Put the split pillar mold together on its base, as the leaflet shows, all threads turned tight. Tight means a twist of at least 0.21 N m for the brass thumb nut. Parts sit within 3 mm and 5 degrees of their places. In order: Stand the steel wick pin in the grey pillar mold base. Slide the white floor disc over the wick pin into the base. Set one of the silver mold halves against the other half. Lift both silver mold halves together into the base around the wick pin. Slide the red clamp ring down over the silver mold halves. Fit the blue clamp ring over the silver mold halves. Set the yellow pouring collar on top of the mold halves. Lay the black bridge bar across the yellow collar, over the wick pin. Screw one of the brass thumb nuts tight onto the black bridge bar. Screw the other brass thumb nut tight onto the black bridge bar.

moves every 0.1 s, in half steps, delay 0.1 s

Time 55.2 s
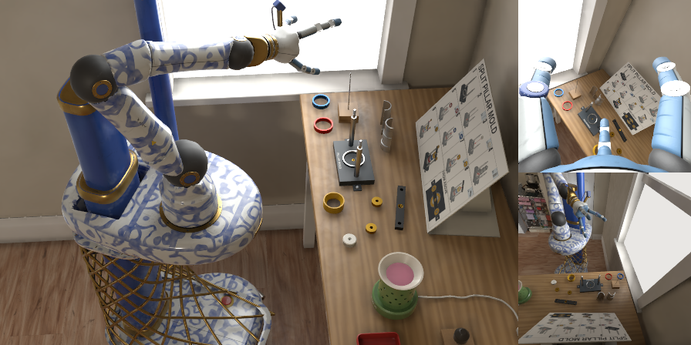C549 R527768597573533560561510421142t500418647i571541647m429541647e411732521

hold
B500502505
B501509518
B502518535
B502526550
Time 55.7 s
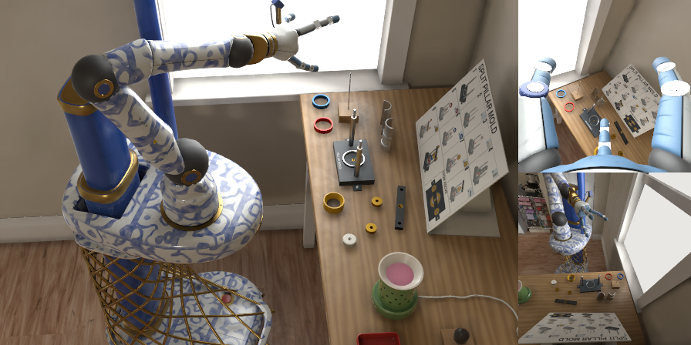C549 R526768602571532563564510423142t500418647i571541647m429541647e412732522

B502531561
B502535568
B502535569
B502533565
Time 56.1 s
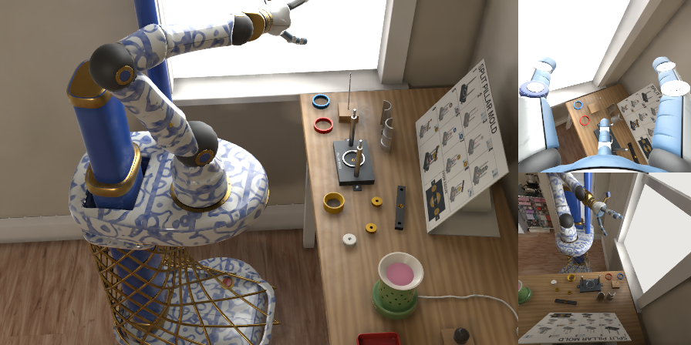C549 R517768630558533574576510436142t500418647i571541647m429541647e419732530

B501529558
B501522543
B501514527
hold
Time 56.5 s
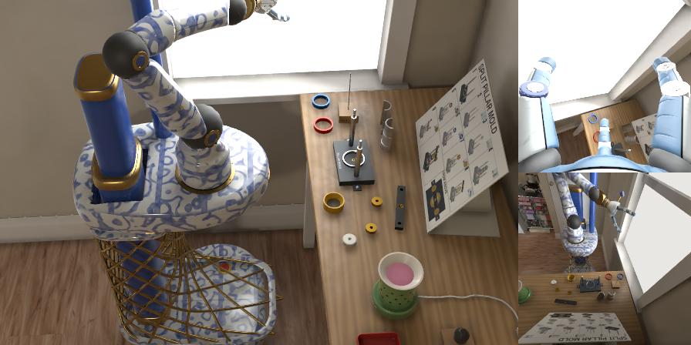C549 R506769652546533582585510448142t500418647i571541647m429541647e425732539

hold
hold
hold
hold
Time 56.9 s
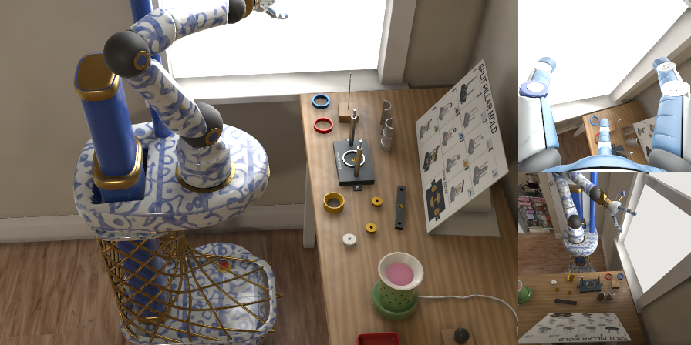C549 R505768653546532583585510449142t500418647i571541647m429541647e425732540

hold
R509506495t500501500i499500500m501500500
R516512491t500507500i494497500m506497500
R512510493t500512500i490494500m510494500
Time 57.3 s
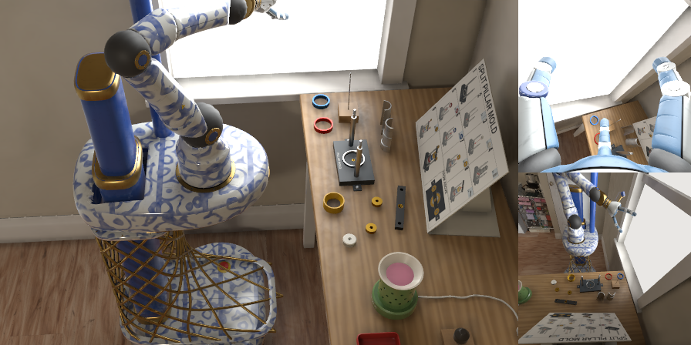C549 R506769652546533583585510449142t500419647i570541647m430541647e426732540

Rt500511500i491494500m509494500
Rt500509499i491495499m509495499
Rt500506500i491495500m509495500
Rt500505500i490495500m510495500
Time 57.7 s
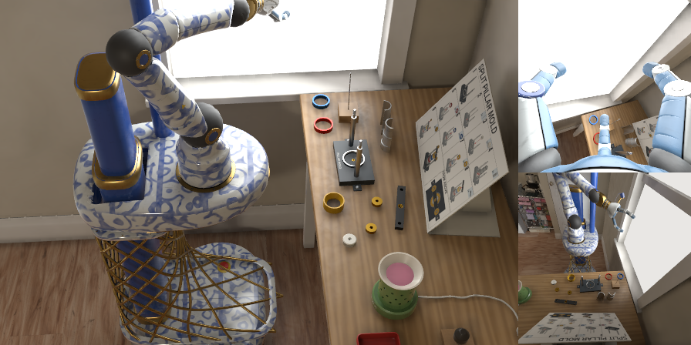C549 R507770652546532583585510449117t500433647i557533647m443533647e426732540

R501500502499500498500t500505500i490494500m510494500
R501498506494494494500t500507500i490494500m510494500
R502498515488486486500t500508500i490494500m510494500
R506500524481476478500t500508500i490494500m510494500
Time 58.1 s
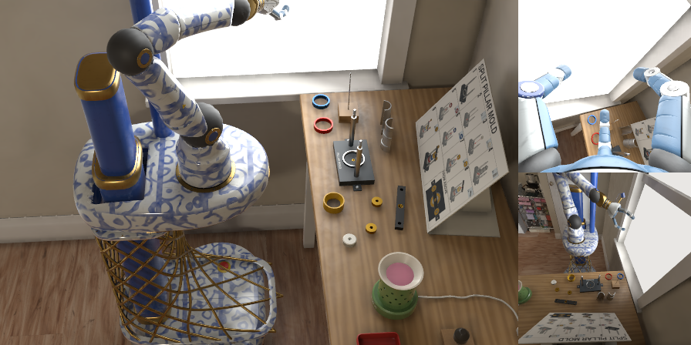C549 R507770653544533583587506451094t500440647i546526647m454526647e427731541

R509502529475468471500t500508500i490494500m510494500
R512510530466462464500t500508500i490494500m510494500
R517522523457456460500t500508500i489494500m511494500e551480538
R527538515450452459500t500511500i489494500m511494500e560480542
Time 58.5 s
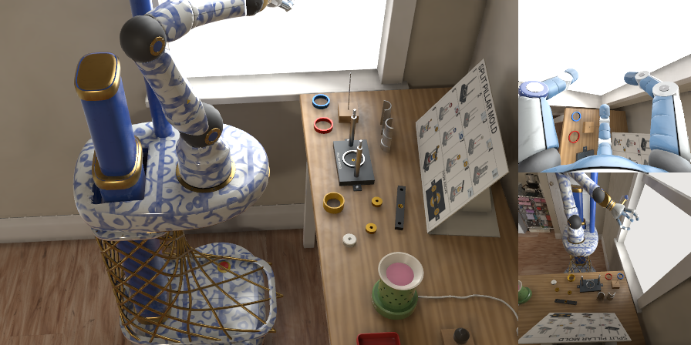C549 R509772659532542585594477476069t500451647i534520647m466520647e433728547

R539552501445450457500t500512500i489494500m511494500e565482547
R550562484438450459500t500512500i490494500m510494500e564486549
R562568463435450461500t500512500i495497500m505497500e565488551
R574568448433454466500t500513500i496498500m504498500e564494549
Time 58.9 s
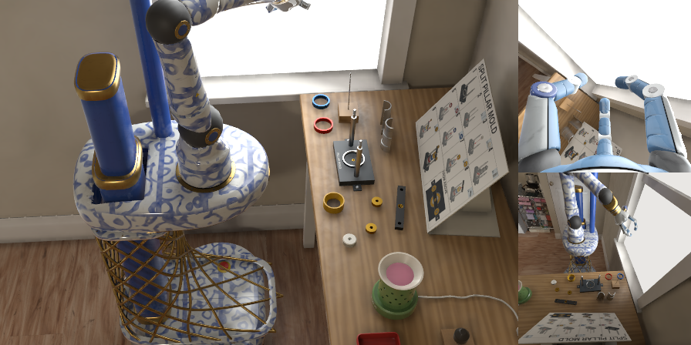C549 R517784658520568571582449526041t500465647i522513647m478513647e446724556

R581562435433460470500t500507500i498499499m502498499
R579552429438468475500t500508497i487492494m513492494
R575542429443474479500t500503500i499499500m501500500
R565530436452480483500t500505498i495497498m505497498
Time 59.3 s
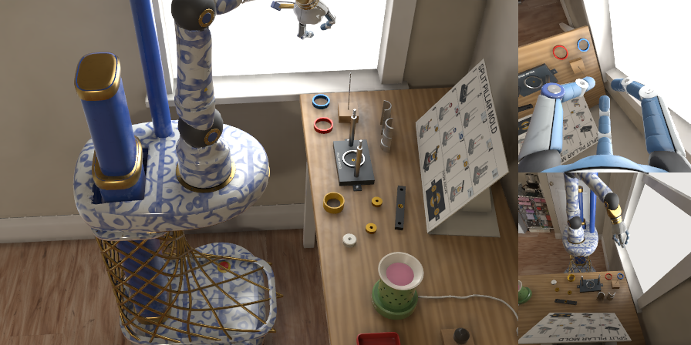C549 R536798641521591536556459572020t500477645i513508644m487508644e461724568

R550518450464486488500t500498501i506503502m494503502
R530510467477492492500t500501501
R513502486490498494500
R503500496496500497500
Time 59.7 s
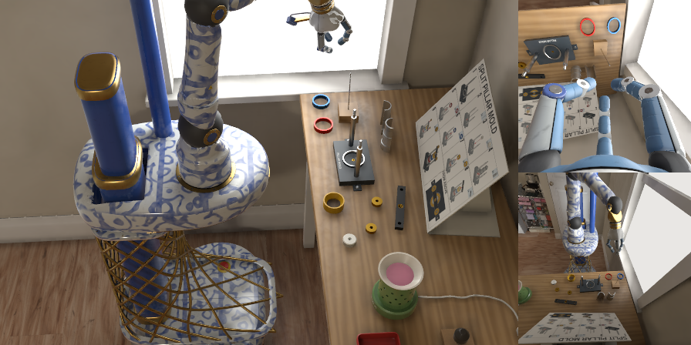C549 R543801634525595521548469582026t500477646i518510646m482510646e466724571

hold
hold
R512508509499500503500
R525520520496500505500
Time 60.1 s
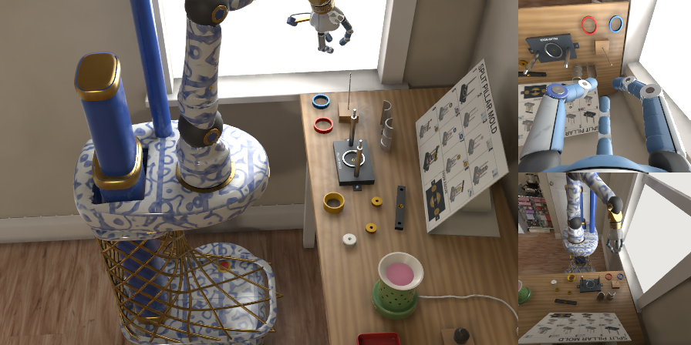C549 R544801634525595520548470583027t500478647i519511646m481511646e467725572

R540534531493500508500
R544544535491500509500
R545560537493500508500
R542574534495500507500
